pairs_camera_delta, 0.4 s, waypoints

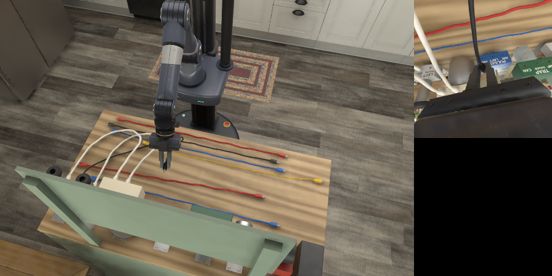R -159 101 1265, -5 91 42, 99 8 -6, 15. Base. Camera 1288, -1 -54 -84

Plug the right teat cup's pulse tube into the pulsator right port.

position x=-21 y=+78 z=+23 rotation rx=+0.0 ry=+4.6 rz=+7.8 grip=-15 | base forward=+0 left=+0 turn_left=+0.0
